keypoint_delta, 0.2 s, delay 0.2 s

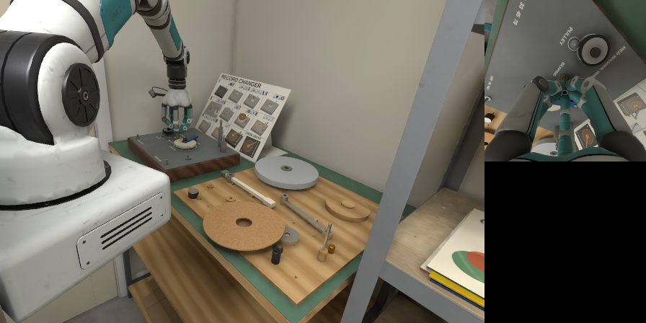R -211 336 998, 0 100 0, 93 0 38, 13, tips 0 -14 146, 14 -5 146, 8 12 146, -9 12 146, -14 -5 146. Base. Camera 436, 3 41 91, 100 -8 0

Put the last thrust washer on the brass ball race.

R500509500511500505488500495t500508496i487504493m493490493r507490493l512504493
